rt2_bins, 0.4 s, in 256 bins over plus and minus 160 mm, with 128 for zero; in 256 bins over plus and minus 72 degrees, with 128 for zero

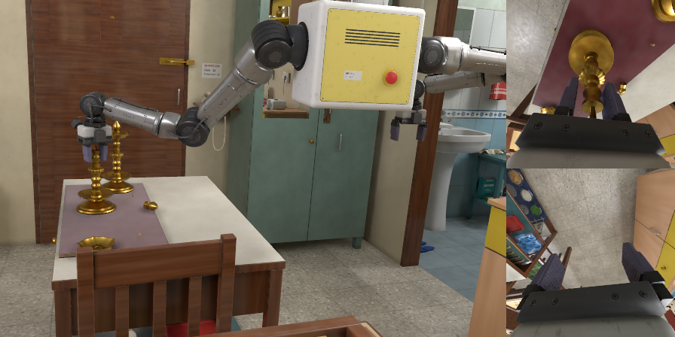R 260 -365 288, 0 0 -100, 0 -100 0, 94. L 344 714 189, 1 0 -100, 46 -89 0, 39. Base. Camera -1295 629 560, 94 -26 -23, -25 -97 6

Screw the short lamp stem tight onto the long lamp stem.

0 128 128 128 128 128 128 0 128 128 128 128 128 150 213 128 128 128
